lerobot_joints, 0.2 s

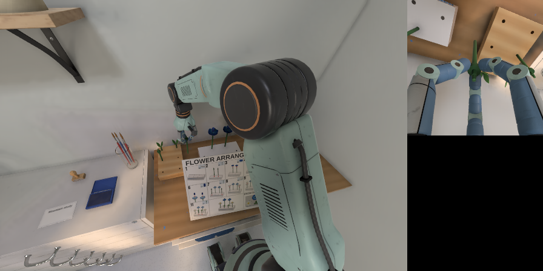R joints -15 24 86 -2 60 -60, 509 141 1012, 1 1 -100, 25 97 1, 13, tips 0 -16 146, 12 7 146, -13 7 146. Torso joints 260. Base. Camera 51 187 1509, 66 -20 -72, -28 -96 0
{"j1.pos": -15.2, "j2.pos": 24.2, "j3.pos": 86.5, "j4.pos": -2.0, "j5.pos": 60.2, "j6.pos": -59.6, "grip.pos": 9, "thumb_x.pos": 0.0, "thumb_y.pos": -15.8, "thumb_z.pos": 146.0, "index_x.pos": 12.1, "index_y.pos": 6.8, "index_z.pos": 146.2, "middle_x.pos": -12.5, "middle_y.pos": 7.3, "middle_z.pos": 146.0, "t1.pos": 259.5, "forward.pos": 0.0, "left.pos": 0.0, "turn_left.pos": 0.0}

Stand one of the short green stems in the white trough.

{"j1.pos": -10.3, "j2.pos": 20.4, "j3.pos": 92.6, "j4.pos": -1.4, "j5.pos": 58.0, "j6.pos": -61.2, "grip.pos": 0, "thumb_x.pos": 0.0, "thumb_y.pos": -7.4, "thumb_z.pos": 142.3, "index_x.pos": 1.1, "index_y.pos": 0.3, "index_z.pos": 140.0, "middle_x.pos": -1.5, "middle_y.pos": 0.8, "middle_z.pos": 139.9, "t1.pos": 259.5, "forward.pos": 0.0, "left.pos": 0.0, "turn_left.pos": 0.0}
